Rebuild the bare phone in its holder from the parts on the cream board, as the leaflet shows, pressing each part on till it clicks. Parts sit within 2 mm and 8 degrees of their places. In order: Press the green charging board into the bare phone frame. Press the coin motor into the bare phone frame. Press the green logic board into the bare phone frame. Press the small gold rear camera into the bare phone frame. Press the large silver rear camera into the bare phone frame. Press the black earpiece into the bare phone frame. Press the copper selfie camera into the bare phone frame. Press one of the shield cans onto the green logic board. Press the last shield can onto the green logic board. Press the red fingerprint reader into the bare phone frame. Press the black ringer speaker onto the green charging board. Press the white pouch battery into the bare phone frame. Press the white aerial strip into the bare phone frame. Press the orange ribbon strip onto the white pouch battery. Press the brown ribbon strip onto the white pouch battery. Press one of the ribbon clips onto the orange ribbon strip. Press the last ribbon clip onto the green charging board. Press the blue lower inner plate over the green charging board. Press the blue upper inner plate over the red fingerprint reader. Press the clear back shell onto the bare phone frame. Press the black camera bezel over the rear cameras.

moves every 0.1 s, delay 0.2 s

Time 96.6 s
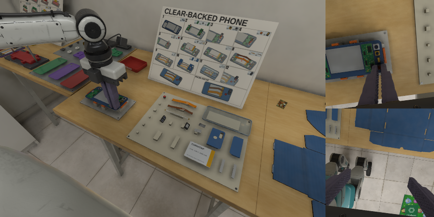C546 R591526240500600500588500453128e611494177 L456602349500600500588500453007e392528311 E528546

L500512500
L500512500
hold
hold
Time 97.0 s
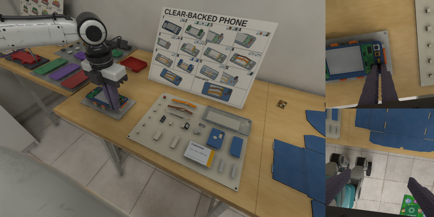C546 R591526240500600500588500453128e611494177 L456603350500600501588500453007e392529311 E528546

L500509500499500500510
L500507500499500500506
L500504500
L500501499
hold
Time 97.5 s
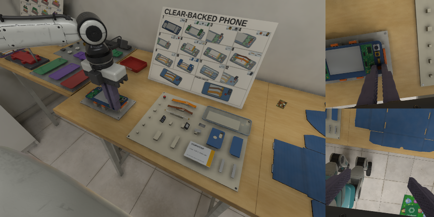C546 R591526240500600500588500453128e611494177 L456603350500600501588500453016e392529311 E528546

L501501499
hold
hold
hold
hold
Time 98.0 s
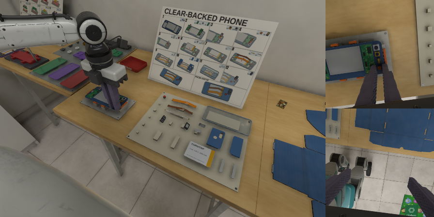C546 R591526240500600500588500453128e611494177 L456603349500600500588500453013e392529311 E528546

L500494499
L501486499
L508478498500499500500
L518475495500499500521e511486507
L532480491500498500500e520483513
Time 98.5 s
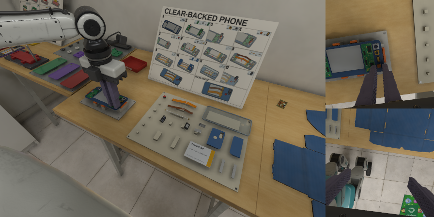C546 R591526240500600500588500453128e611494177 L456599349500600500588500453013e392528310 E528546

L544488487500497500500e529483518
L550495485e536485520
L552499484499498500500e541486520
L553500484500497500500e543488518
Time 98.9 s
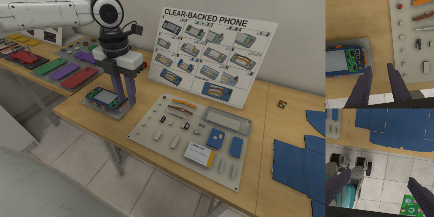C546 R591526240500600500588500453128e611494177 L475591343500600500590501456034e404520318 E528546

L553500484500497499500e544490515
L553501484500498499500e546493513
L552500484500498499500e548493510
L553500484500498499500e548493506
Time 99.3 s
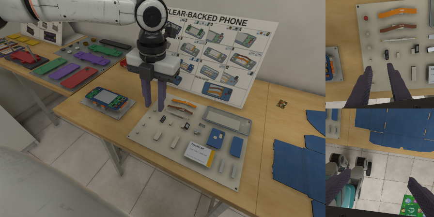C546 R591526240500600500588500453128e611494177 L498592336499600500592501460034e425515325 E528546

L552502485500498499500
L548507486500497499500
L540513488500497499500
L526519492
